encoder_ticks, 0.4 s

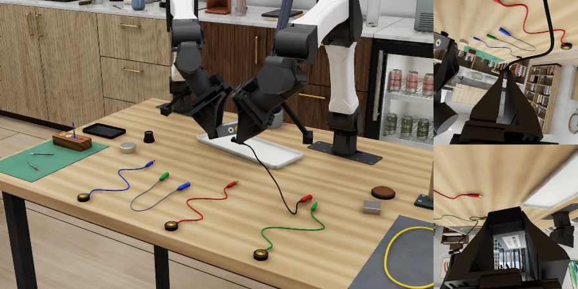R joints 46 34 69 56 58 -61, 360 88 101, -16 60 -79, -93 -37 -9, 48. L joints -8 18 85 63 41 -63, 458 251 148, 27 -73 -63, 90 43 -11, 8. Camera 1395 962 597, -71 -60 -37, -64 77 -1
2566,2429,2833,2682,2705,1349,48,1958,2248,3016,2760,2513,1333,8

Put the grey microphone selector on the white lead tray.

2566,2429,2833,2681,2705,1349,38,1976,2141,3190,2726,2470,1265,0
